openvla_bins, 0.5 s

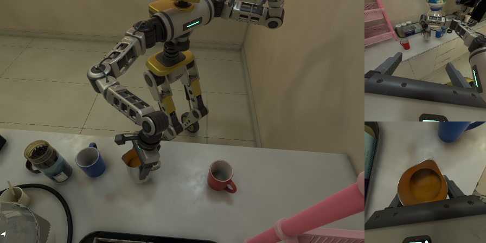R -151 151 716, -36 70 61, -45 -71 55, 79. L 234 -441 783, -52 85 -12, -74 -38 55, 110. Camera 749, 2 -60 -80

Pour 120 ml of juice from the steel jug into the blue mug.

92 93 79 115 188 116 160 128 128 128 128 128 128 255
